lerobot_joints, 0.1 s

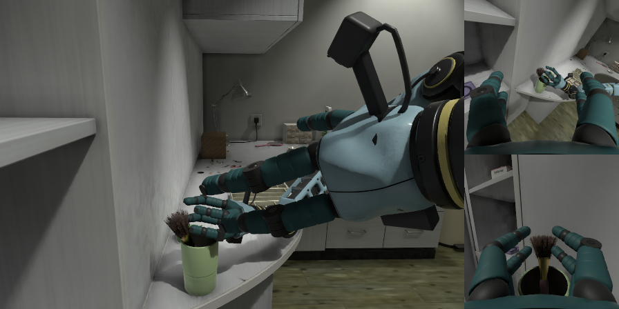R joints 26 59 -66 94 -112 -47 -100, 559 -221 162, 85 45 28, 47 -88 -2, 31, tips 19 -24 131, 19 23 131, -19 24 131, -19 -24 131. L joints 14 18 -12 137 -126 71 -83, 454 29 325, 53 -80 -28, -73 -60 32, 112, tips 19 66 131, 19 -66 131, -19 -66 131, -19 66 131. Torso joints 679. Camera 505 294 399, -3 -97 -22, -100 3 1
{"right_j1.pos": 26.3, "right_j2.pos": 58.9, "right_j3.pos": -66.2, "right_j4.pos": 93.8, "right_j5.pos": -112.4, "right_j6.pos": -46.7, "right_j7.pos": -100.2, "right_grip.pos": 28, "right_thumb_x.pos": 18.6, "right_thumb_y.pos": -23.8, "right_thumb_z.pos": 131.0, "right_index_x.pos": 18.6, "right_index_y.pos": 23.5, "right_index_z.pos": 131.1, "right_middle_x.pos": -18.6, "right_middle_y.pos": 23.9, "right_middle_z.pos": 130.8, "right_ring_x.pos": -18.6, "right_ring_y.pos": -24.1, "right_ring_z.pos": 130.8, "left_j1.pos": 14.3, "left_j2.pos": 17.8, "left_j3.pos": -12.3, "left_j4.pos": 136.8, "left_j5.pos": -125.7, "left_j6.pos": 70.7, "left_j7.pos": -83.1, "left_grip.pos": 100, "left_thumb_x.pos": 18.6, "left_thumb_y.pos": 66.1, "left_thumb_z.pos": 131.0, "left_index_x.pos": 18.6, "left_index_y.pos": -66.2, "left_index_z.pos": 131.0, "left_middle_x.pos": -18.6, "left_middle_y.pos": -66.2, "left_middle_z.pos": 131.0, "left_ring_x.pos": -18.6, "left_ring_y.pos": 66.2, "left_ring_z.pos": 131.0, "t1.pos": 678.5}

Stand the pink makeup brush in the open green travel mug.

{"right_j1.pos": 25.9, "right_j2.pos": 59.6, "right_j3.pos": -66.2, "right_j4.pos": 94.5, "right_j5.pos": -112.2, "right_j6.pos": -46.9, "right_j7.pos": -100.3, "right_grip.pos": 43, "right_thumb_x.pos": 18.6, "right_thumb_y.pos": -35.8, "right_thumb_z.pos": 131.0, "right_index_x.pos": 18.6, "right_index_y.pos": 35.9, "right_index_z.pos": 131.1, "right_middle_x.pos": -18.6, "right_middle_y.pos": 35.8, "right_middle_z.pos": 130.8, "right_ring_x.pos": -18.6, "right_ring_y.pos": -35.5, "right_ring_z.pos": 130.8, "left_j1.pos": 14.3, "left_j2.pos": 17.8, "left_j3.pos": -12.3, "left_j4.pos": 136.9, "left_j5.pos": -125.7, "left_j6.pos": 70.7, "left_j7.pos": -83.0, "left_grip.pos": 100, "left_thumb_x.pos": 18.6, "left_thumb_y.pos": 66.1, "left_thumb_z.pos": 131.0, "left_index_x.pos": 18.6, "left_index_y.pos": -66.2, "left_index_z.pos": 131.0, "left_middle_x.pos": -18.6, "left_middle_y.pos": -66.2, "left_middle_z.pos": 131.0, "left_ring_x.pos": -18.6, "left_ring_y.pos": 66.2, "left_ring_z.pos": 131.0, "t1.pos": 678.6}
